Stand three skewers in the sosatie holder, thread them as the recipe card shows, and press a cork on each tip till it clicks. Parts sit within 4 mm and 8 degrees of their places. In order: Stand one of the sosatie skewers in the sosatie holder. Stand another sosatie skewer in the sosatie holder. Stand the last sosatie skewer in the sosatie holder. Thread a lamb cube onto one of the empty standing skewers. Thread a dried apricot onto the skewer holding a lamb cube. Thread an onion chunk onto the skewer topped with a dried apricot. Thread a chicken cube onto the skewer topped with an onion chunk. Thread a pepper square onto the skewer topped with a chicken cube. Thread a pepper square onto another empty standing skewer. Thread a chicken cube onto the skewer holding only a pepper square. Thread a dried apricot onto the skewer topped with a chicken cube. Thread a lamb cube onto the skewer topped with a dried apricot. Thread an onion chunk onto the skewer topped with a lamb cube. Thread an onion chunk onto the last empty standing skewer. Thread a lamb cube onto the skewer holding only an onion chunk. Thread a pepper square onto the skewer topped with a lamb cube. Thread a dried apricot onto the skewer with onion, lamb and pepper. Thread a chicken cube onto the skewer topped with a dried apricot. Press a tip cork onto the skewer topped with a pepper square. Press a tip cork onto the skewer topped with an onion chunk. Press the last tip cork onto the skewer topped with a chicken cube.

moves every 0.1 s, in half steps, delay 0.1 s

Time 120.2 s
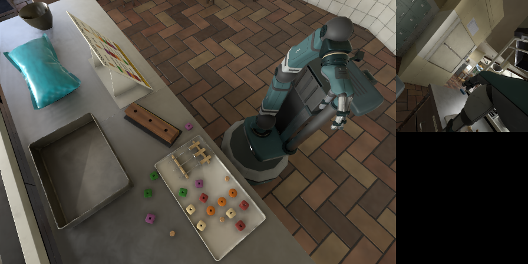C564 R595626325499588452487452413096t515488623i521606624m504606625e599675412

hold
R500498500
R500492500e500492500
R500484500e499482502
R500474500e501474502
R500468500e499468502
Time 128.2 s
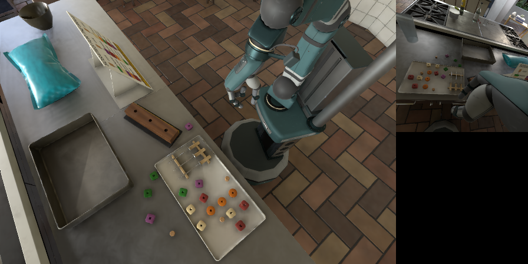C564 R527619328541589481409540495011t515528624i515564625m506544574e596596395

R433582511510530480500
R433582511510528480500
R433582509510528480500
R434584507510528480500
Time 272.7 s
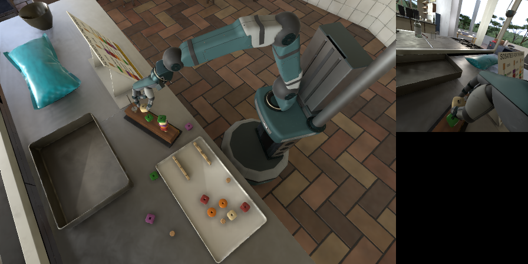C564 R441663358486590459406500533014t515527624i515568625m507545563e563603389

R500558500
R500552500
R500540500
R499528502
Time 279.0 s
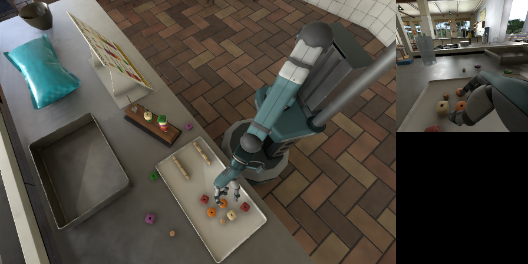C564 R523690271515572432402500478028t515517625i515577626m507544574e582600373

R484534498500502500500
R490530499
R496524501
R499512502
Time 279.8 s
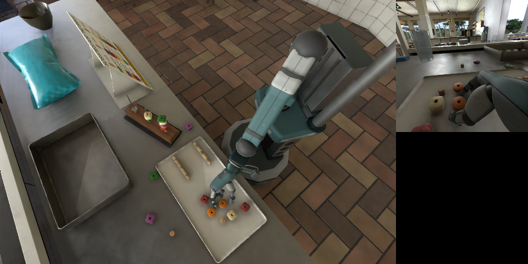C564 R520698271514572432402500479028t515517625i515577626m507544574e577603368

hold
Ri500493500
Rt500505500i500493500
Rt500505500i500493500
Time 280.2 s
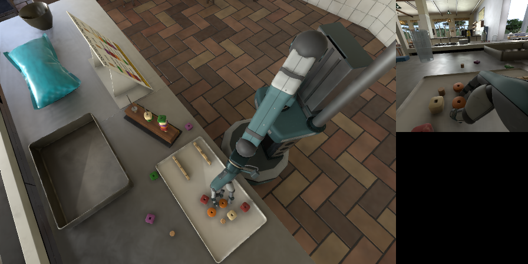C564 R520698271514572432402500479020t515522625i515570626m507544574e578603368

Rt500505500i500493500
Rt501502499i501496499
Rt501506498i502492497m500500499
Rt501511497i502489496m500500497
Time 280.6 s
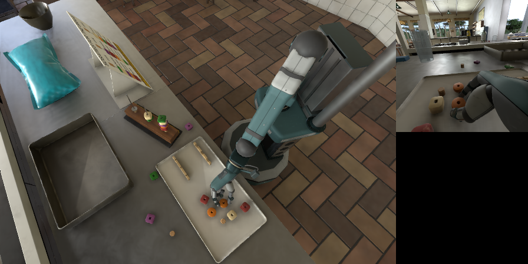C564 R520698271514572432402500479017t515524625i515566626m507544574e578603368

Rt501512497
Ri501490498m500500497
Rm500500497
Rm500500497
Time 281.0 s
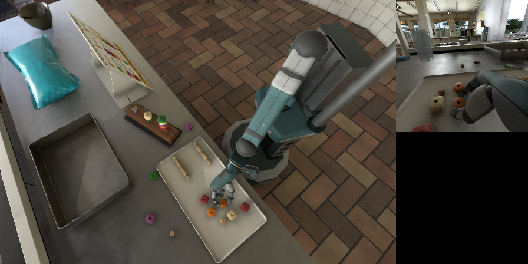C564 R520698271514572432402500479015t515525624i515566626m507544570e578603368

Rm500500497
R500498500
R499486502m500500497
R497470503500502500500
R491458512500504500500m500500497
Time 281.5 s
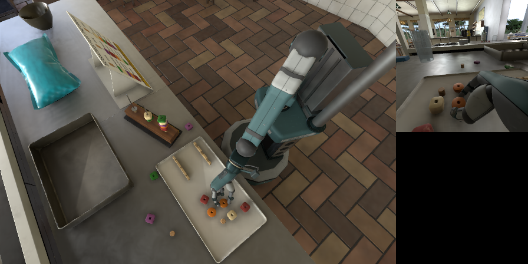C564 R520697271514572432402500479015t515525624i515566626m507544567e578602368

R479450523500506500500
R464450542500512500500
R451452559500516500500m500501498
R442454567500518500500
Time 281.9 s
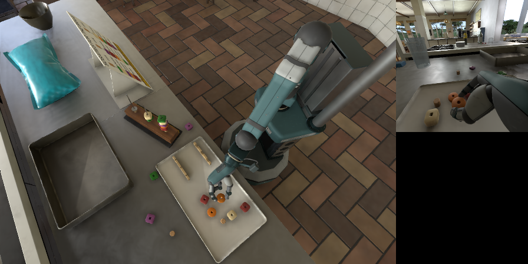C564 R514686277510572431401500485015t515525624i515566626m507544564e582599377

R439452570500518500500
R437452572500520500500
R436452574500520500500
R436452574502520501500
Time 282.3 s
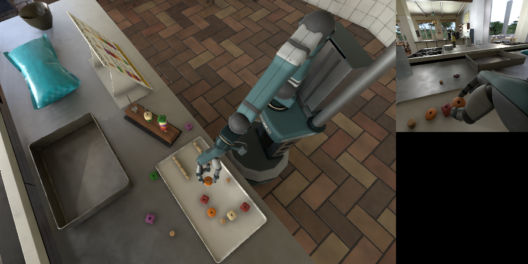C564 R501676292501571430400500499016t515525624i515566626m507545562e586597385

R436452574502520501500
R436452576500520500500
R436454576500520500500
R434454575502520501500
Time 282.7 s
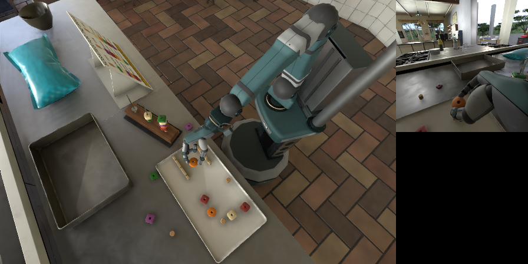C564 R490667305492572431401500511016t515525624i515566626m507545562e588596389

R434458575502520501500
R433462577500520500500
R433468579500520500500
R430474580500520500500
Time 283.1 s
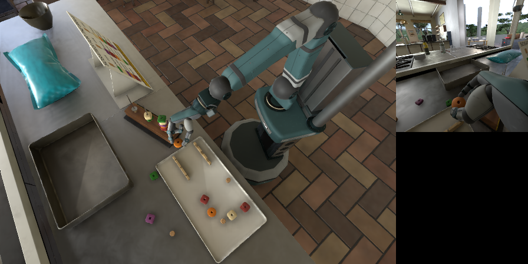C564 R475657322482572433404501527016t515525624i515566626m507545562e587596391

R430480582500520500500
R429484584502520501500
R430488582502520501500
R430494582499518502500
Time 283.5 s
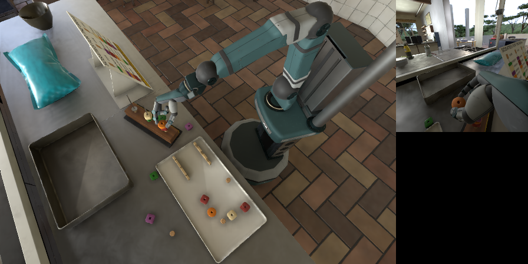C564 R462653336474572436408501539016t515525624i515566626m507545562e584597391

R433500579499518502500
R441504571499516502500
R453506560500512500500
R466506542502508501500
